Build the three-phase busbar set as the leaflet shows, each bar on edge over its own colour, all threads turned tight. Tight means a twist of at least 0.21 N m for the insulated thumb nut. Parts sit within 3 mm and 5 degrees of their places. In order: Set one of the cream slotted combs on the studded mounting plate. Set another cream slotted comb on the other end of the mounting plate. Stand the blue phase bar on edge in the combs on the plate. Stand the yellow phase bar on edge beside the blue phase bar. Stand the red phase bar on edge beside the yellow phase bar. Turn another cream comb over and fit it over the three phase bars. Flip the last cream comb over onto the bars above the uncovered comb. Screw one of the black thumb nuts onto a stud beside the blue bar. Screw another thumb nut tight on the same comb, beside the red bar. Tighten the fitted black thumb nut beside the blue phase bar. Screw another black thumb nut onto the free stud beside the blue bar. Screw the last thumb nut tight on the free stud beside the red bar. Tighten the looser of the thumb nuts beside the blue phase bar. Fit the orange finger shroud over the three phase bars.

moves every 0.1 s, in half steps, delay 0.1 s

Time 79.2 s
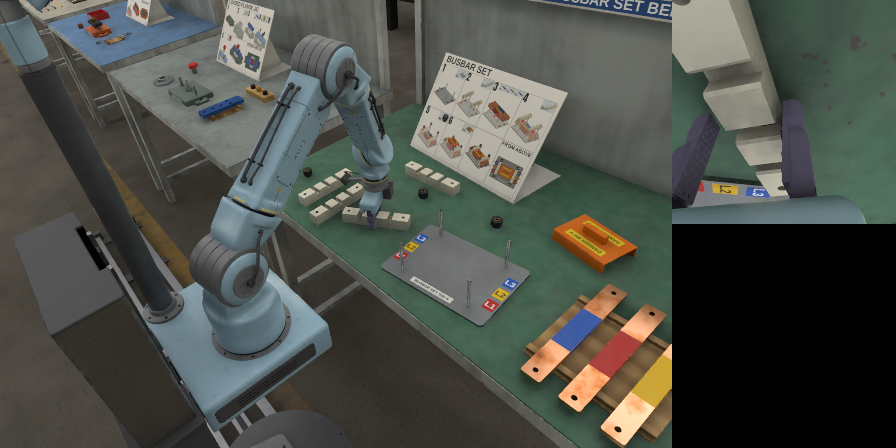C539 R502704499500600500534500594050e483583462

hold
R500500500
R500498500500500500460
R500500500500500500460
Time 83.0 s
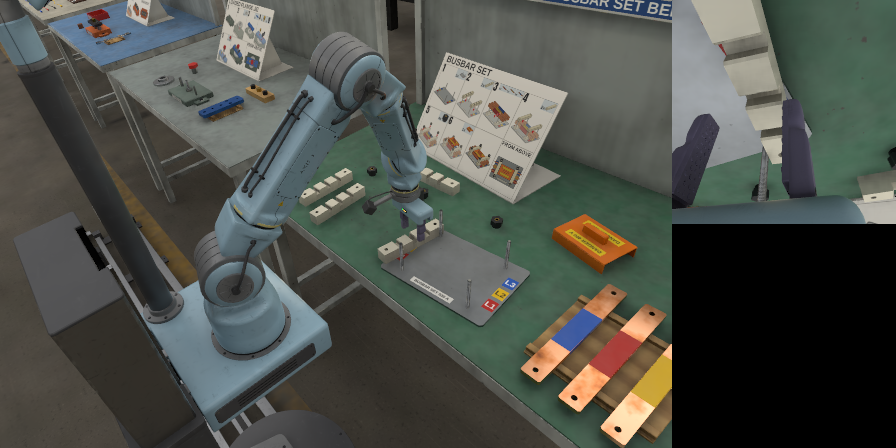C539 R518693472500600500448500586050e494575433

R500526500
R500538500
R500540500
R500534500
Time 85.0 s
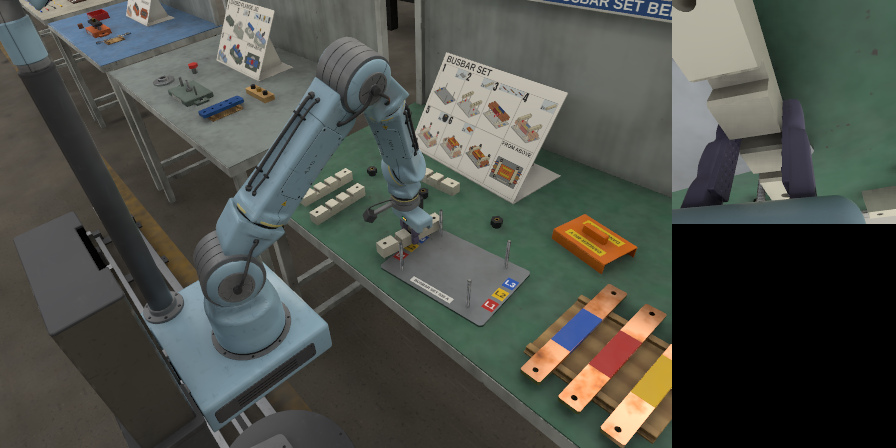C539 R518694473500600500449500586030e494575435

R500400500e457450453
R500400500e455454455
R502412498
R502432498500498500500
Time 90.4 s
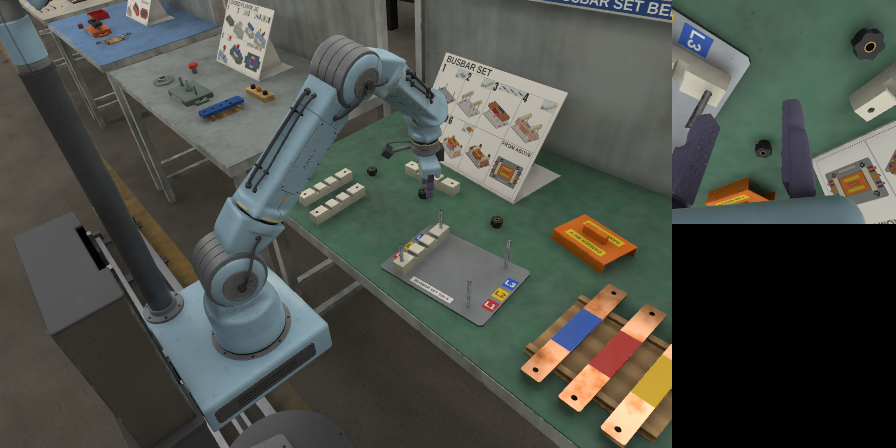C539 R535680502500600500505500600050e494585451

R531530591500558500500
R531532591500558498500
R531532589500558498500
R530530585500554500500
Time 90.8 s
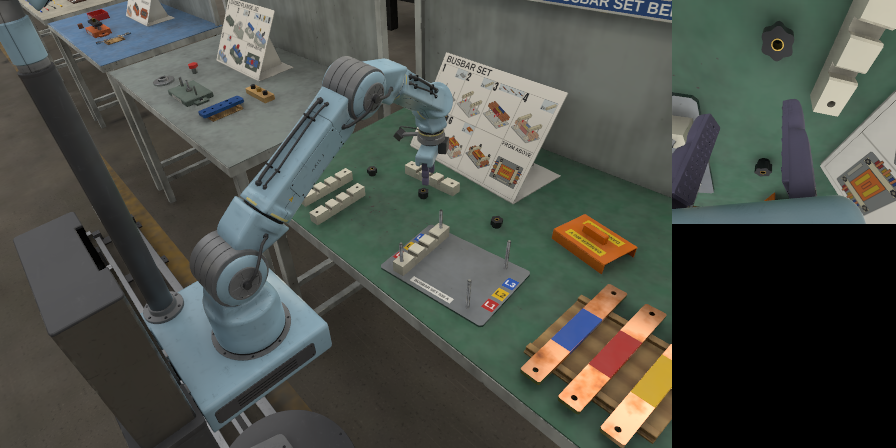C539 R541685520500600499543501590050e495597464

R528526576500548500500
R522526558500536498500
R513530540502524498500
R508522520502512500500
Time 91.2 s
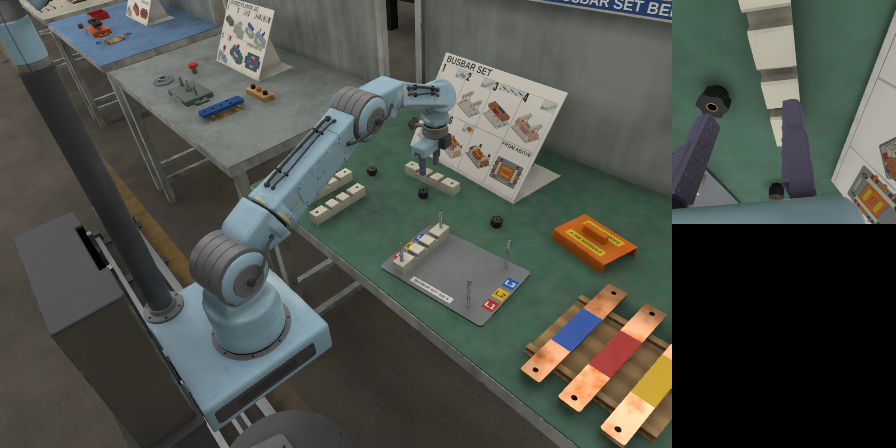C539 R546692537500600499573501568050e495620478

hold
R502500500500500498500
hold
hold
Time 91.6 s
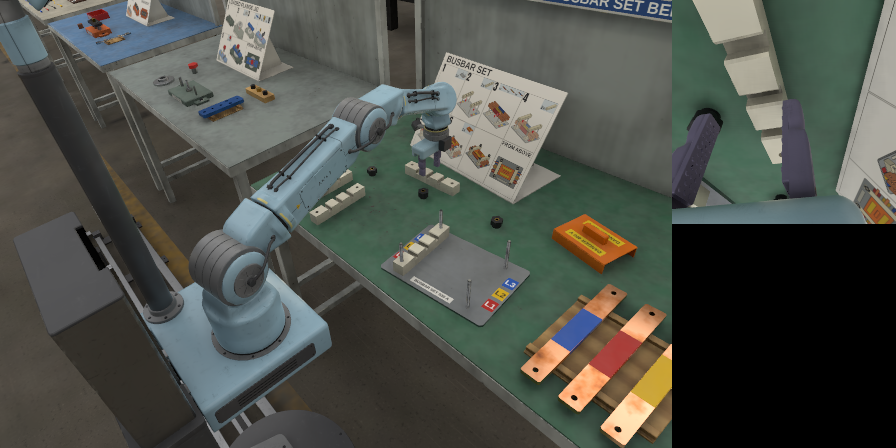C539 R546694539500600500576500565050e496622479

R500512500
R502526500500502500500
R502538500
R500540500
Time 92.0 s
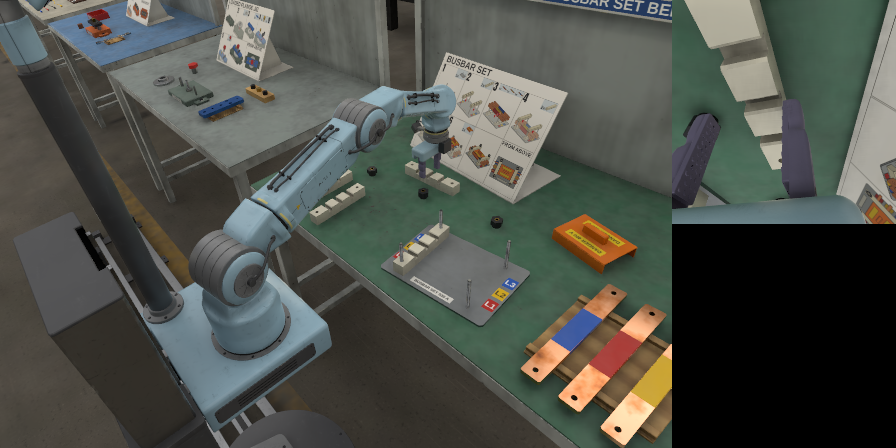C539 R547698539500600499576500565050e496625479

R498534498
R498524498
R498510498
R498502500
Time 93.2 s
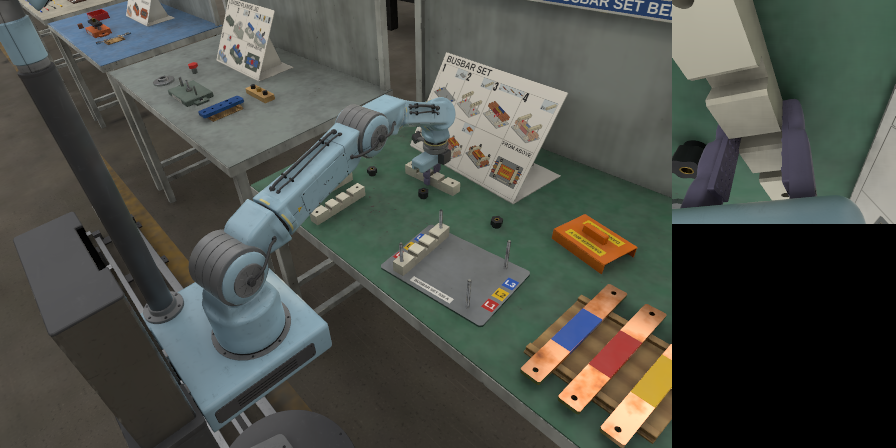C539 R546704539500600500576500565030e496627480

hold
R498476498
R499452494500502500500
R504436472500510500500
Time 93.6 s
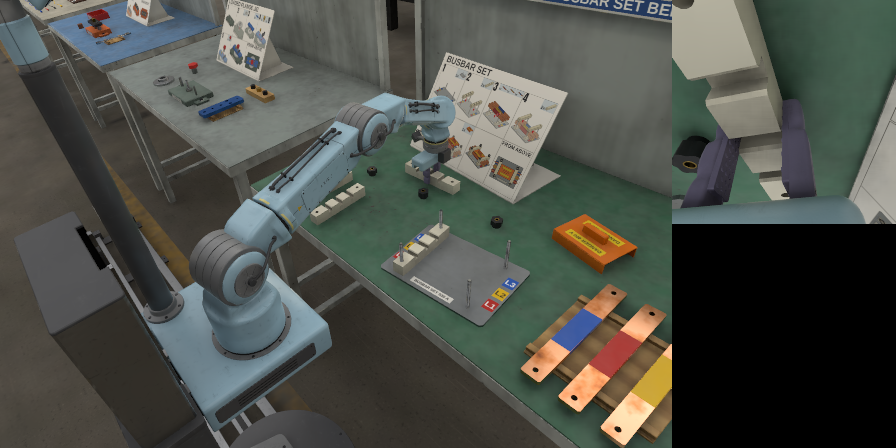C539 R546699538501600500577500564030e496623479

R507438444500522500500
R508444420500530500500
R507452405500536502500e504408439
R511458398500538502500
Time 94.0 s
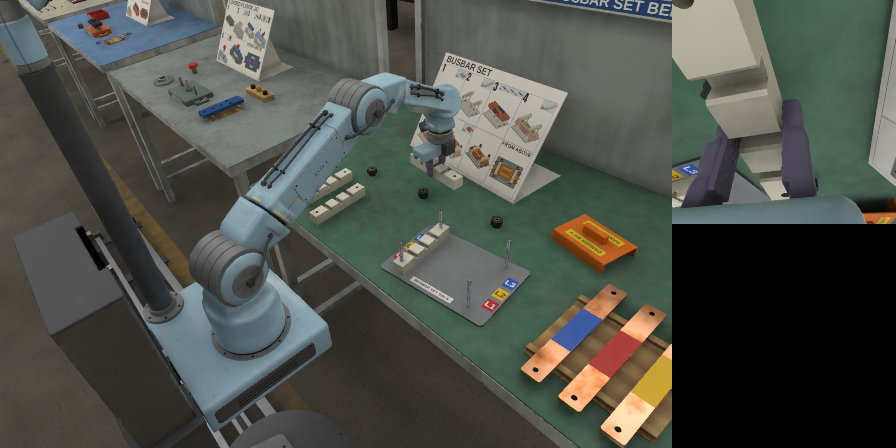C539 R548688522500600500588500547030e496604469

R511458398500538500500
R509458397500540500500
R509462397500540502500
R511470396500540502500
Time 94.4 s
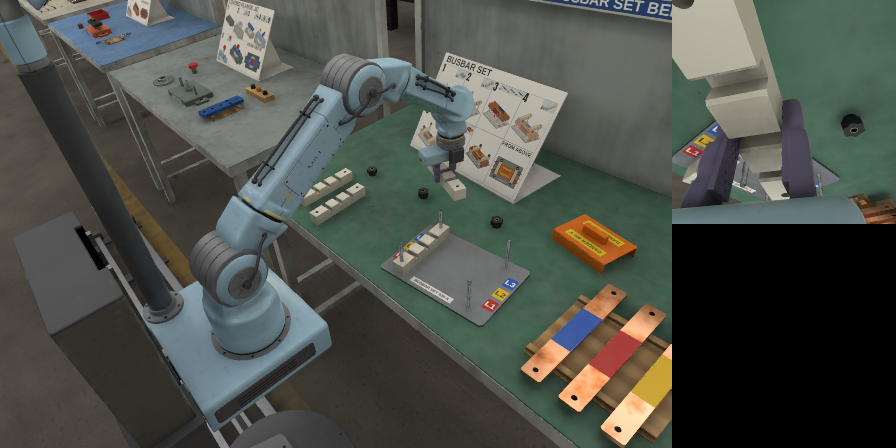C539 R551680500500600500598500519030e495589457

R512476392498540500500
R510484392498540500500
R510490394500542500500
R510494394500542500500
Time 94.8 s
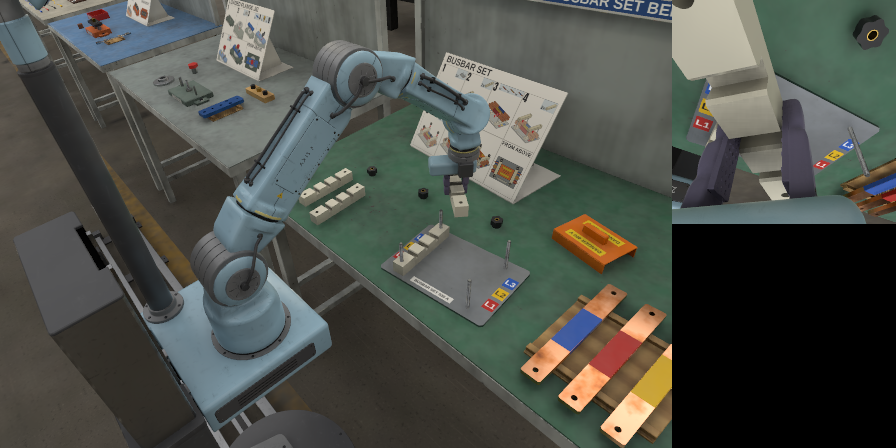C539 R554676477501600500599499488030e493580447

R510496392500542502500
R510496392500540502500e505482452
R510498392500540500500e505484450
R510496392500542500500
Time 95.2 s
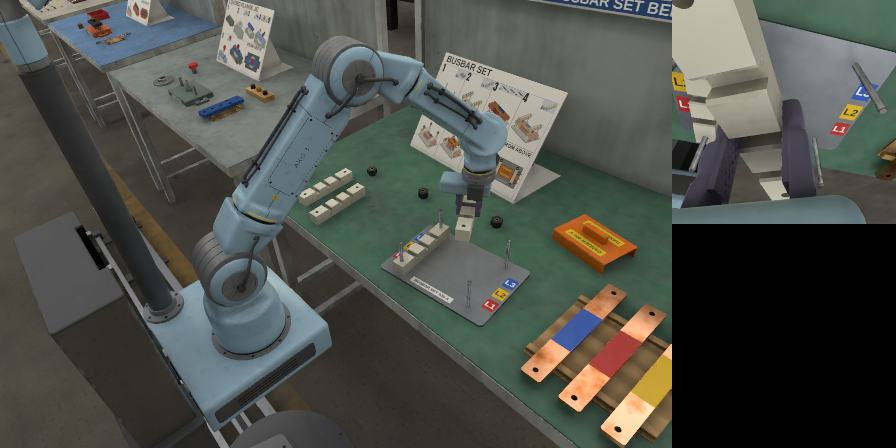C539 R556676456500600500592500461030e494577439

R510496394500542500500
R511498398500538500500
R509500406500536500500
R508508430498526500500
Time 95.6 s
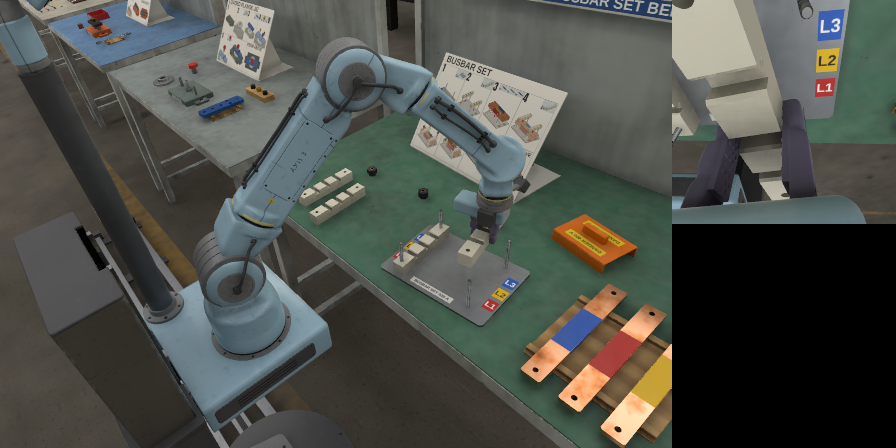C539 R559676431500600500574500433030e496574428

R503518462500514500500
R501516486
R501504496500502500500
hold
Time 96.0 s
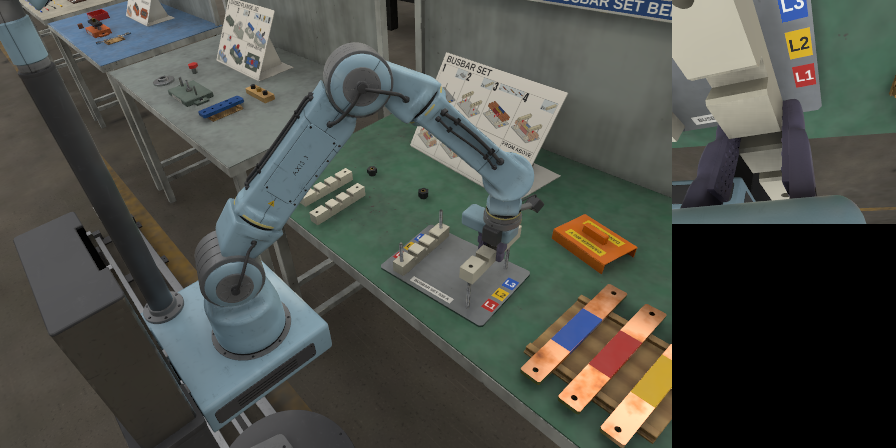C539 R560679426500600500569500428030e497576427

hold
R500508502
R500518502
R500524502
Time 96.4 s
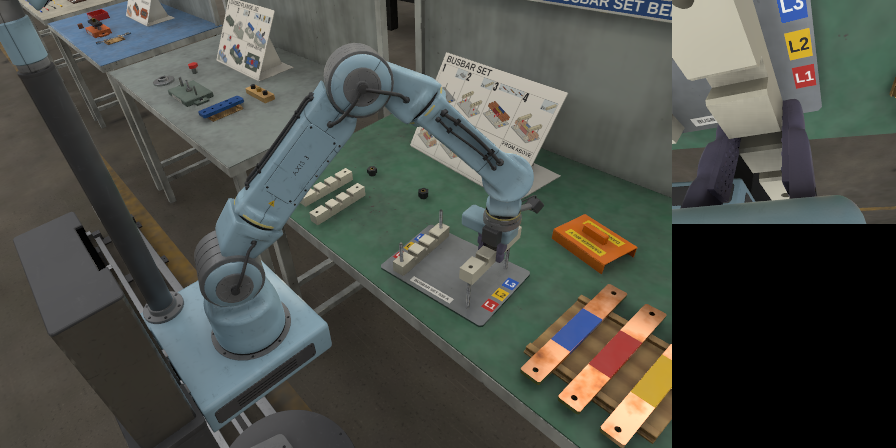C539 R560681426500600500569500428030e498577427

R500524500
R500534500
R500546500
R498556500e528528496
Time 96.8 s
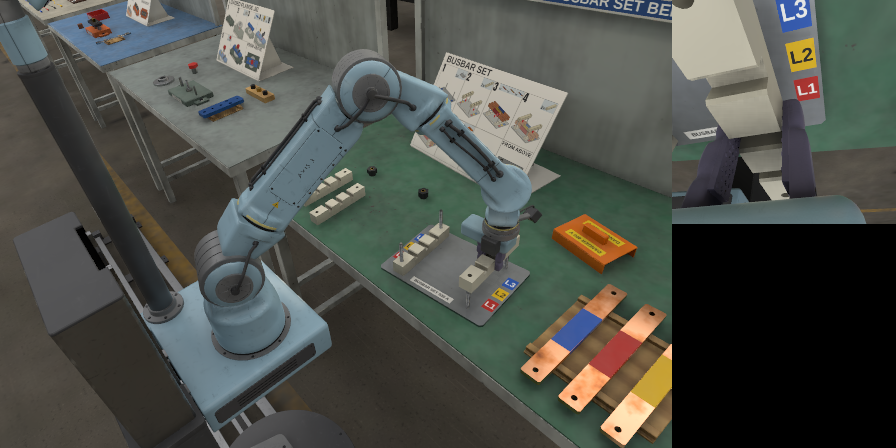C539 R560689426500600500569500428030e502581428

R498556500
R500550500
R500544500
R500532500
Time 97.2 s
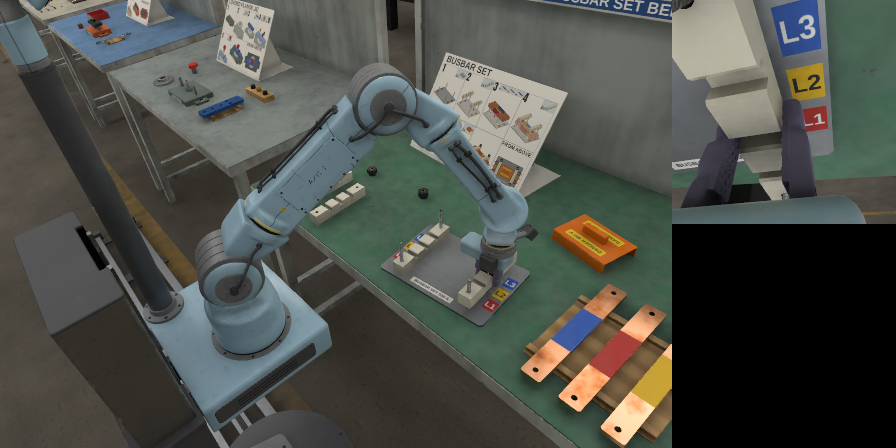C539 R560700426500600500569500428030e508587428

R498520500
hold
R500502500
R500500500
hold
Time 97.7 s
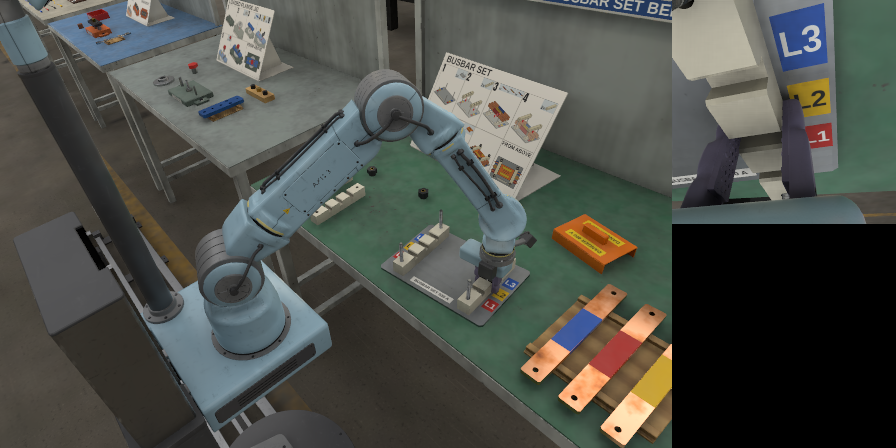C539 R560703426500600500569500428030e509588428

R500502500500500500514
hold
hold
hold
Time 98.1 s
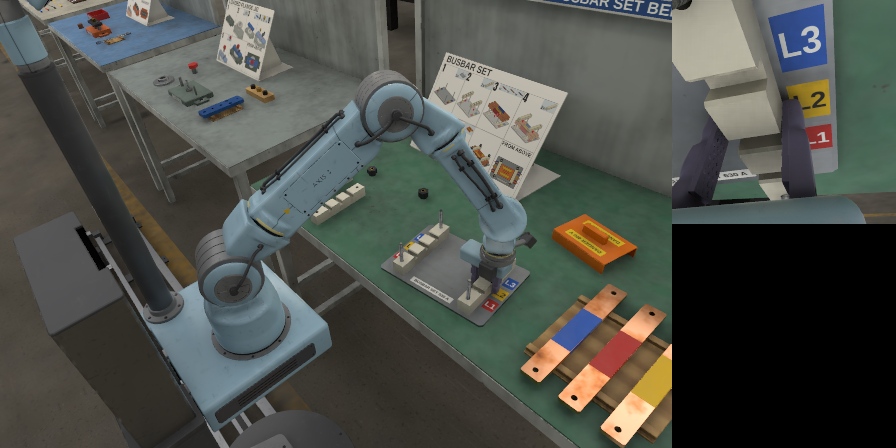C539 R560703426500600500569500428044e509589428

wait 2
R503500497
R505496495
R503476497
R502452498500500500508
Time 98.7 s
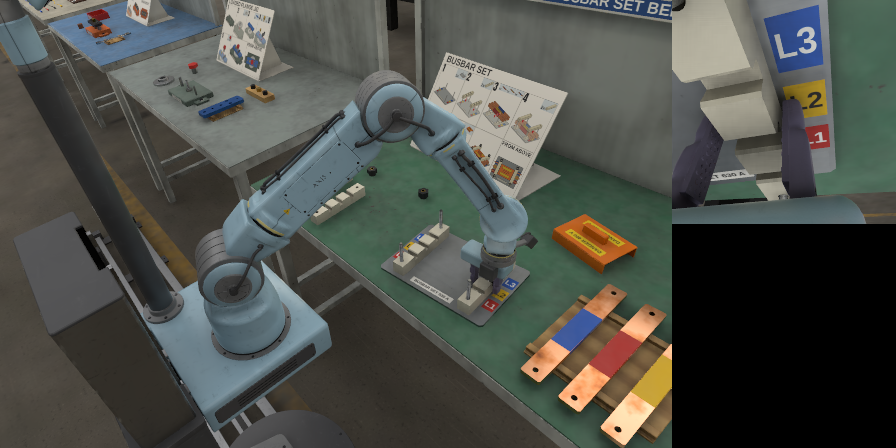C539 R560703425500600500569500428044e509589428

R511444488502500502500
R527450471503502505500
R547472445506504508500
R561492430510506509500e540536433
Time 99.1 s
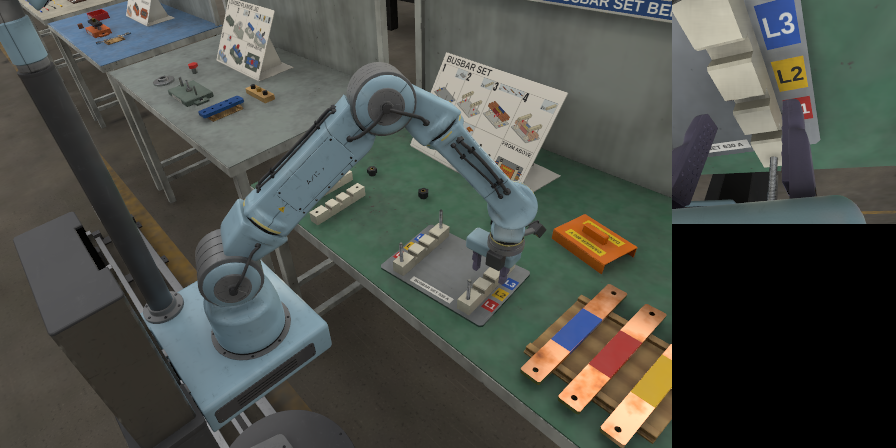C539 R564691421498600501569503427052e508585423

R572504420512506509500
R572502418512506509500
R572502418512506509500
R572504420510506509500
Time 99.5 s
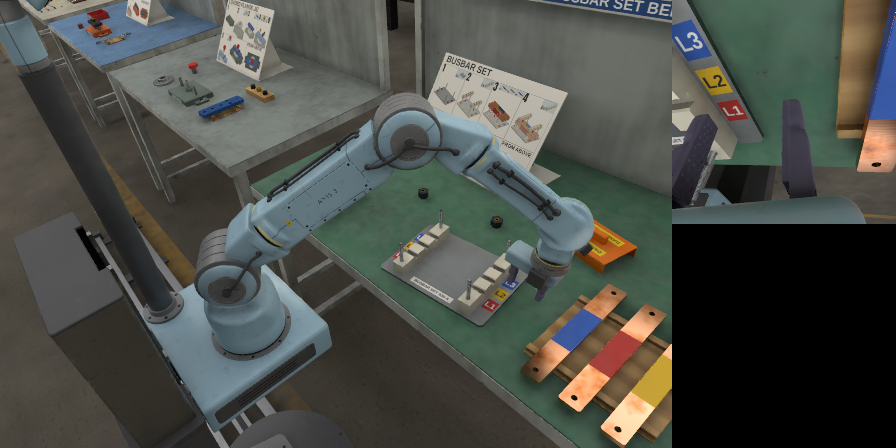C539 R580691405491599510565514425052e519599408

R563504430508504508500
R552502442509504506500
R544504452507504506500
R530512468505502503500
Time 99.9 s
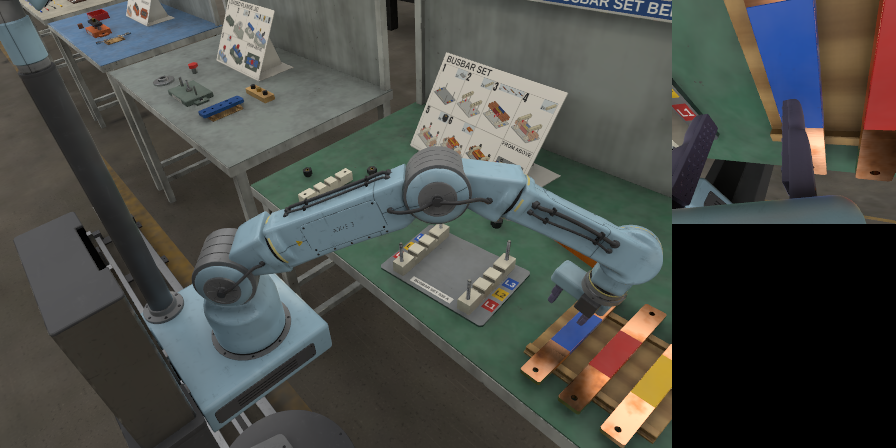C539 R593692390485597518561523424052e526617396

R518516486504502501500
R507510495
hold
R500500500
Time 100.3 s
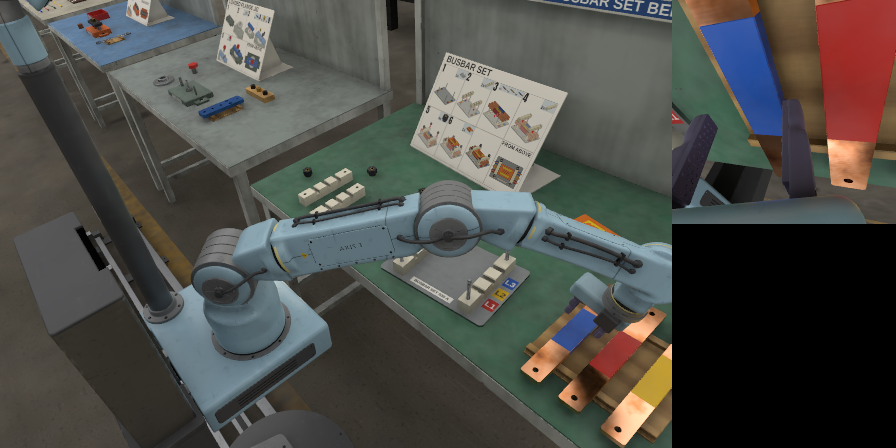C539 R596694387484597520560526424052e528623394

hold
R498508502
R497528505
R494540507
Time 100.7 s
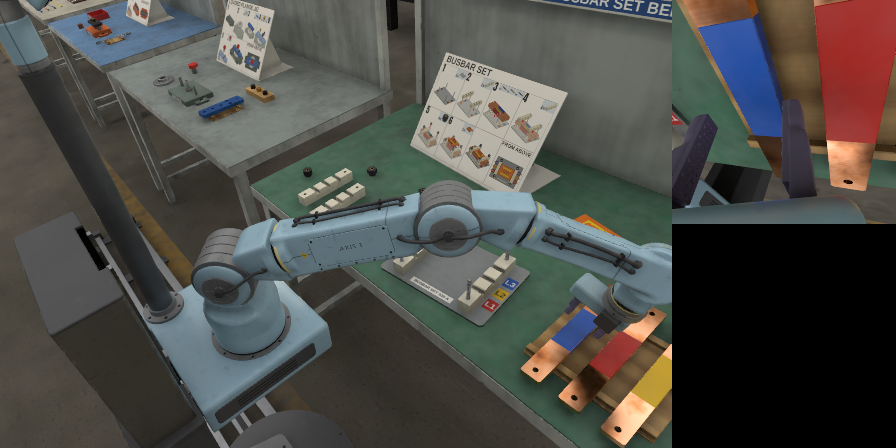C539 R596695387484597520560526424052e528623394

R491540510
R493528511
hold
R500504502
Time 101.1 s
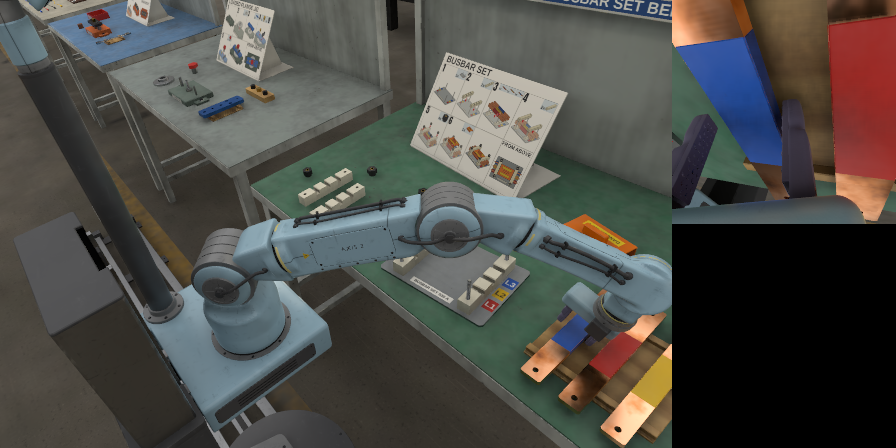C539 R595702389484597520560526424052e528624395

R500500500500500500460
R500500500500500502460
R500500500500500500460
R500500498500500500460
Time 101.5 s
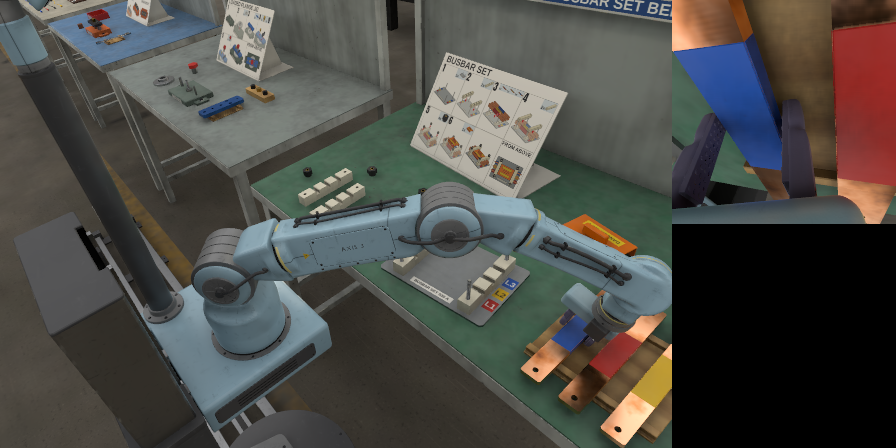C539 R594703390483597520560526424041e529625395

hold
hold
hold
hold
R498476502498498498500
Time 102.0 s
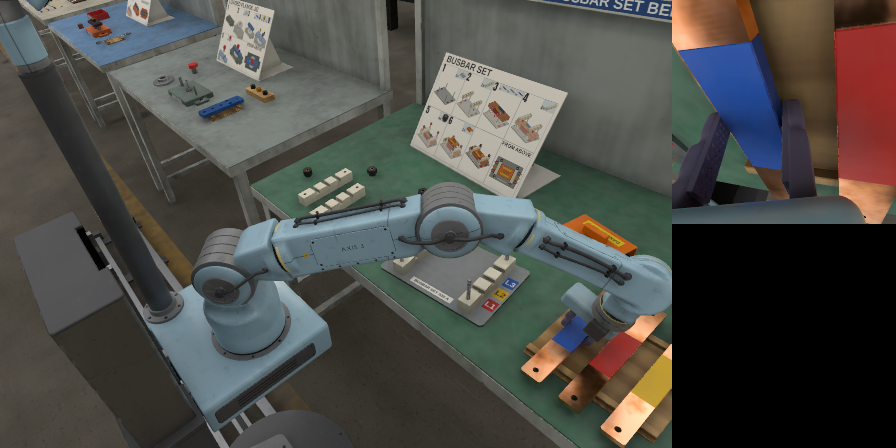C539 R594703390483597520560526424040e529625395

R494454507495494495500
R487436520490484491500
R479434528485476486500e471408537
R476442532483474484500
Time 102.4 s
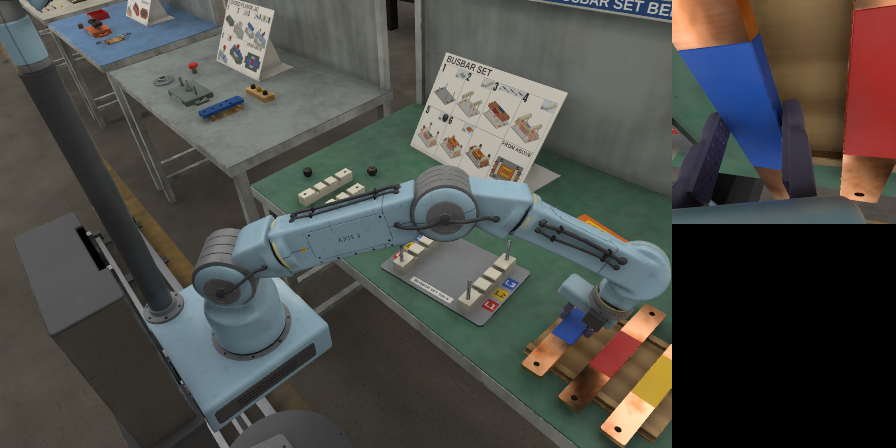C539 R593695392487598513567518428040e524610401

R474448531484474482500
R474456533484472482500
R476456535484472482500
R476456534488474481500
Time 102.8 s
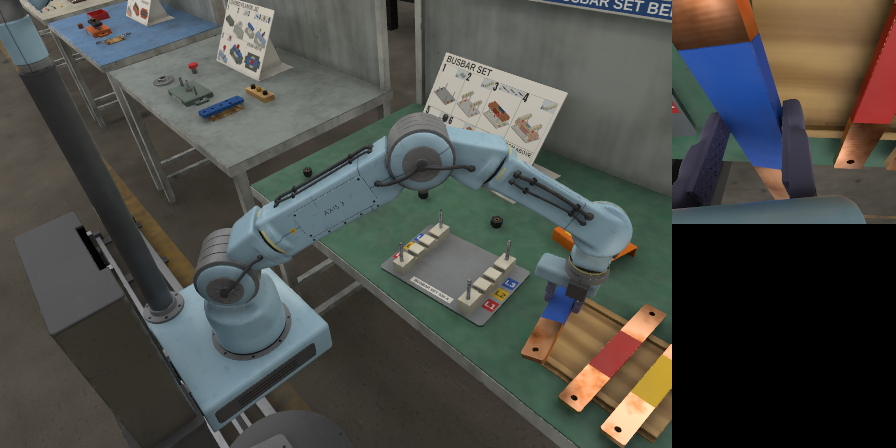C539 R587686399501600498582498443040e515593410

R476458534488474479500
R476458534488474479500
R478460534490474481500
R478464534490474479500
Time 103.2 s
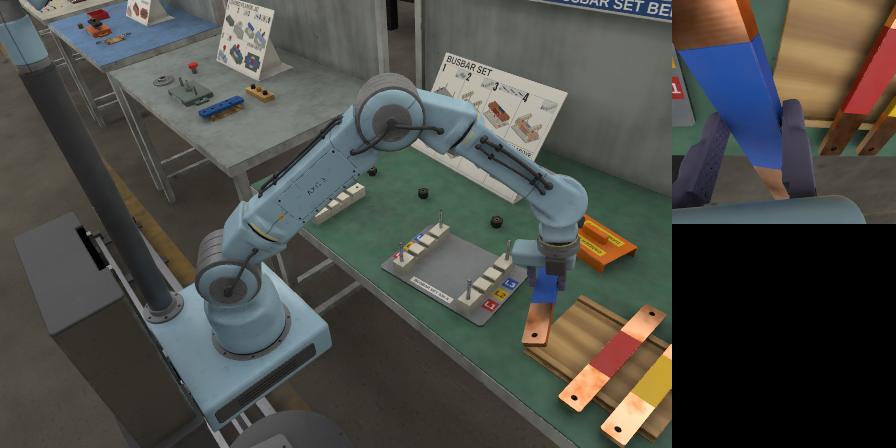C539 R582678406519598492590479462040e505581416

R476468535493474478500
R476470535495476478500
R477474536495474478500
R476478535495474476500
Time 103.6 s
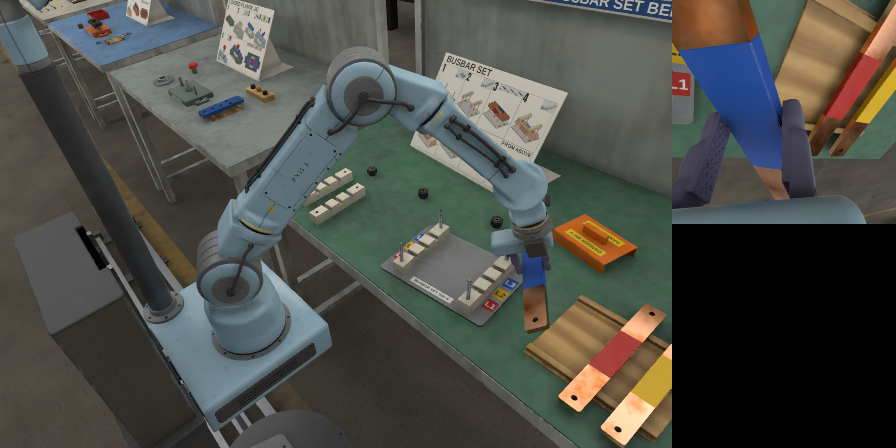C539 R578673412535593492591464478040e497574419

R475480537496474474500
R475484537498474475500
R477486540499474477500
R477488538501474476500
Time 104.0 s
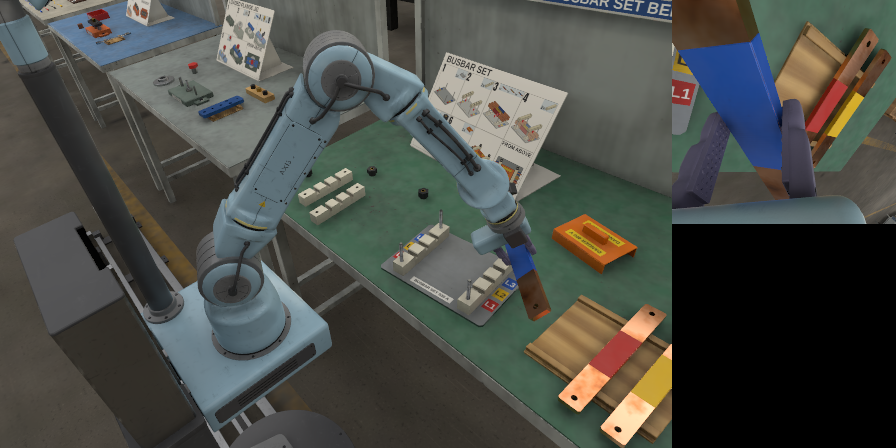C539 R572670421555583500583445500040e489567420

R475490539502472474500
R473492537502472474500e489492495
R473492539503474476500
R474492541505474477500
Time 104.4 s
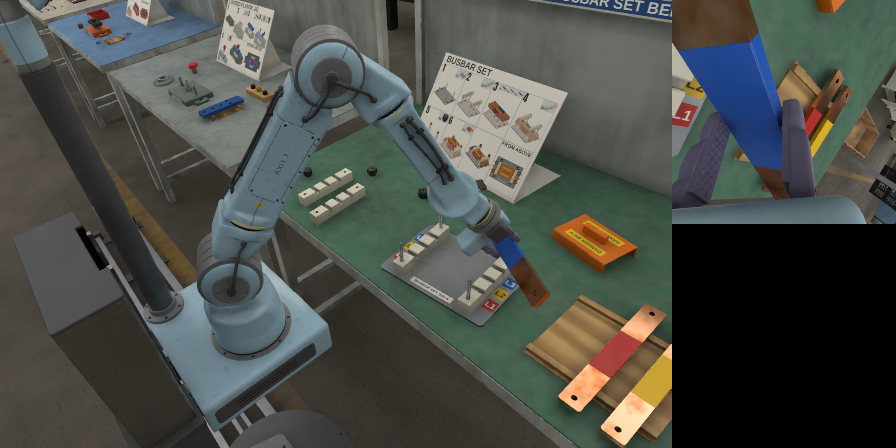C539 R568669428567573512572432513040e487565418

R475490539508474475500
R475492539508472475500
R473494539510472476500
R473494539511474478500
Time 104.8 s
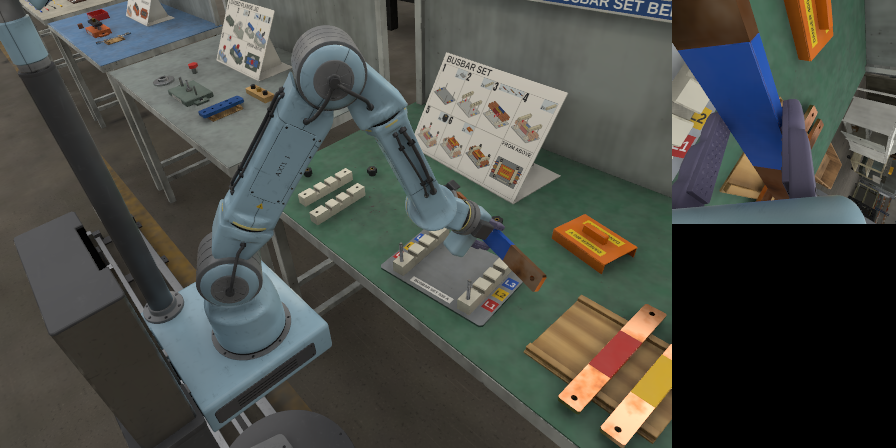C539 R562668439575557533552418523040e489566415

R473494539511474478500
R472498541512474476500
R473510539513474478500
R473538537515474481500
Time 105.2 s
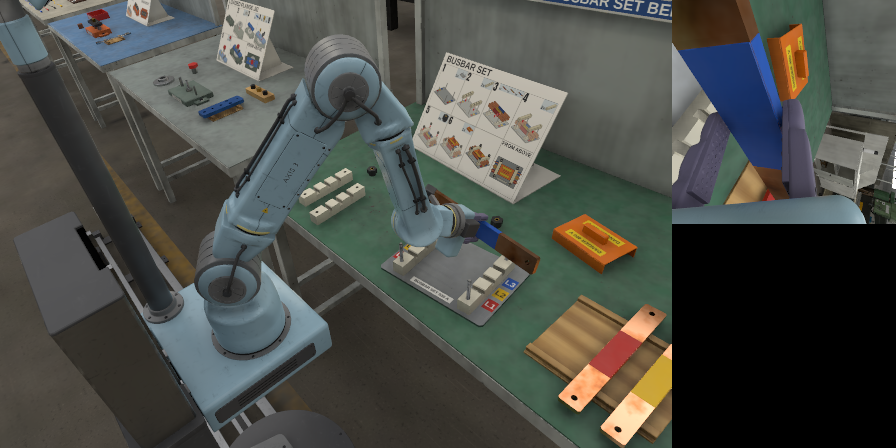C539 R556669447575541552533409523040e496572412

R474562531514476483500e587588489
R481570522511484488500
R489554514506492493500
R495526505
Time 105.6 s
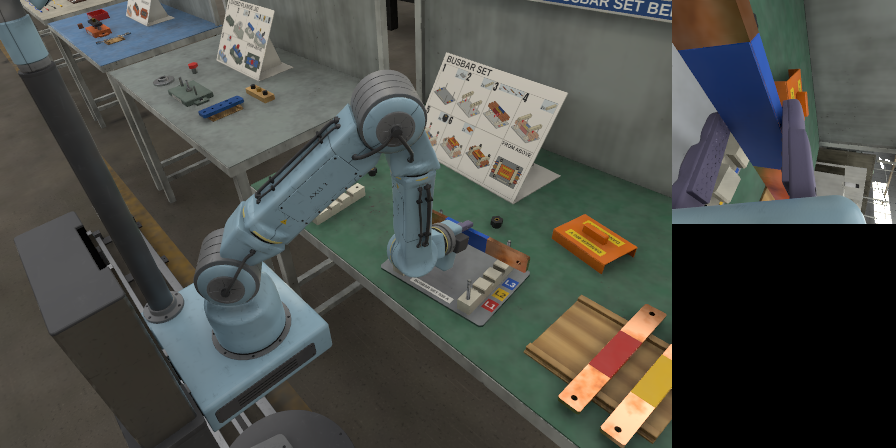C539 R551682453570528566520404519040e512588411

R498506502500498498500
hold
hold
R498504500500500498500
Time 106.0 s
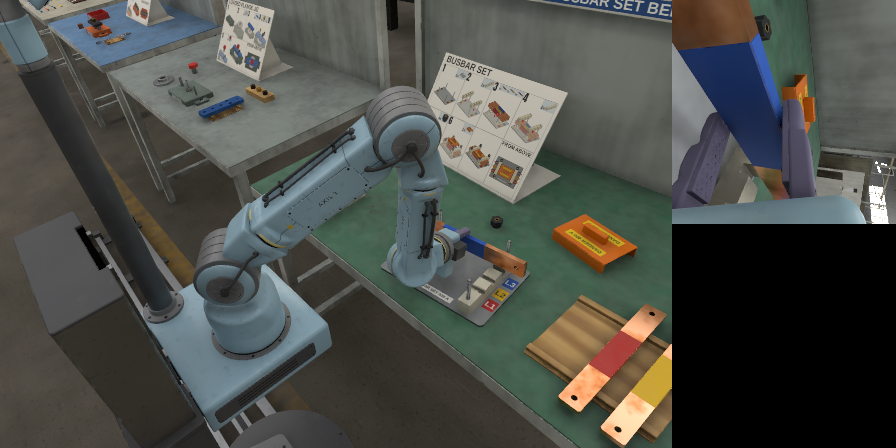C539 R551684454569527567519404519040e513590411

R498514500
R500518500502502498500
R500512500
R498506500500500498500
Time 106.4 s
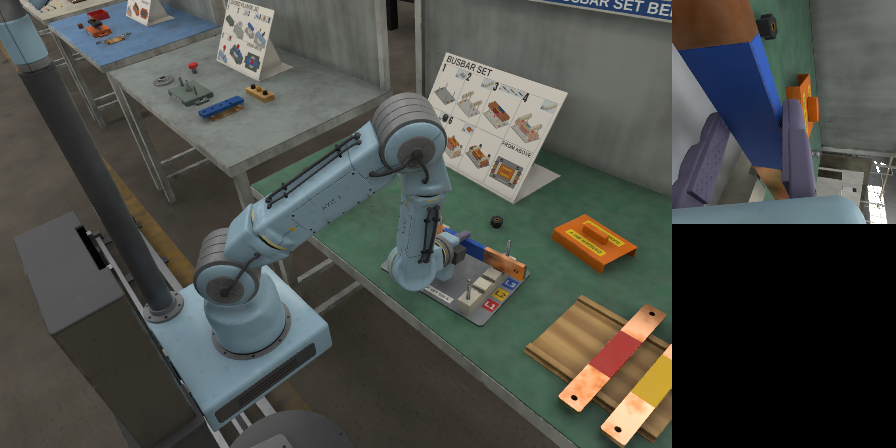C539 R551687454570526567518404519040e515593410

hold
hold
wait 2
R500498500500500500511
hold
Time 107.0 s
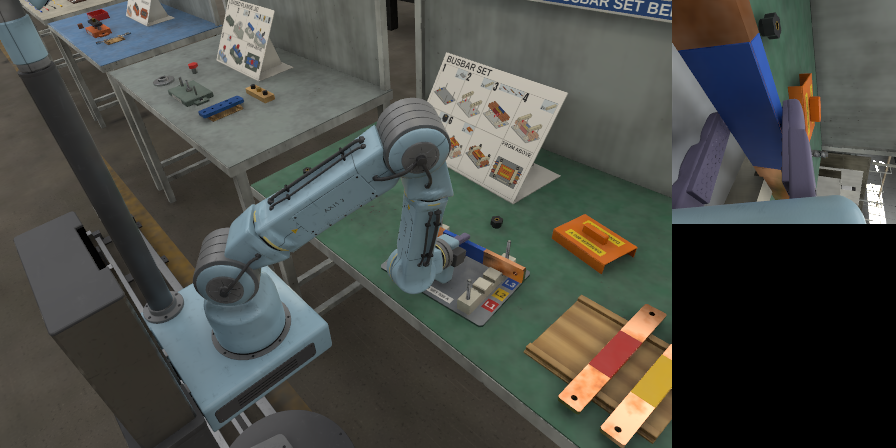C539 R551689454570526567518403519040e516595410

hold
hold
hold
R500500500
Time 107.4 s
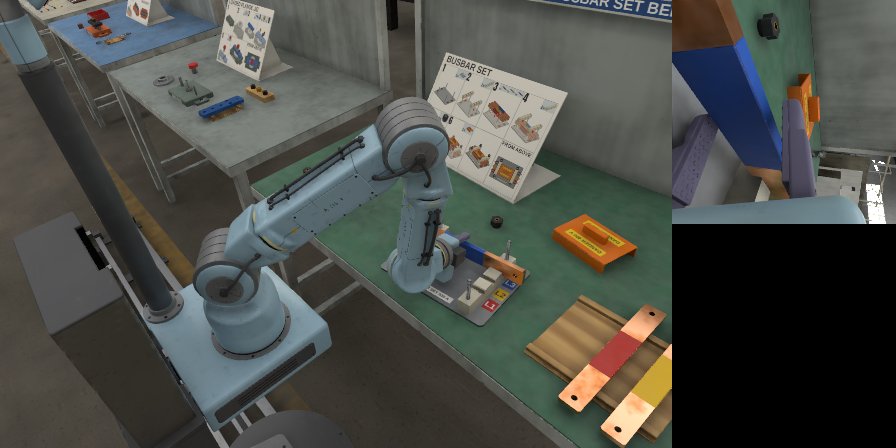C539 R551688454570526567518403519052e516594410

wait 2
R490498491489500512500
R481494483478500524500
R479482483478500526500
R489472485481500518500
